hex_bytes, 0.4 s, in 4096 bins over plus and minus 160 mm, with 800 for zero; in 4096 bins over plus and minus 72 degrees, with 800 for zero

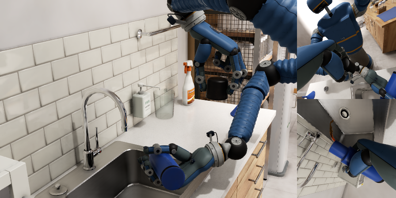R -24 580 1100, -88 -46 -12, -43 88 -22, 8, tips 28 56 196, 37 98 198, 7 83 197, -21 88 192. L 223 358 1171, -3 100 -1, -96 -2 27, 63, tips 27 -29 198, 42 -119 200, 11 -118 200, -19 -69 89. Camera 743, -1 32 95, 100 3 0

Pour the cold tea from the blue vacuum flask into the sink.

8647CE8147FE8808E6FFF8008008008008008008008008008008008008067F97FE801800425AF1800800800800800800800800800800800800
